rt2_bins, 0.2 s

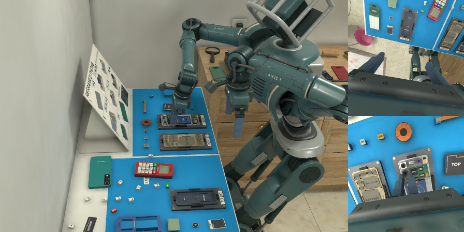R 417 -107 32, 26 0 -97, -1 -100 0, 11. L 277 311 319, 0 0 -100, 0 -100 0, 110. Base. Camera 556 1293 1032, -8 -82 -57, -100 8 3

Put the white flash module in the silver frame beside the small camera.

0 128 128 127 128 128 128 235 128 128 128 128 128 128 0 128 128 128
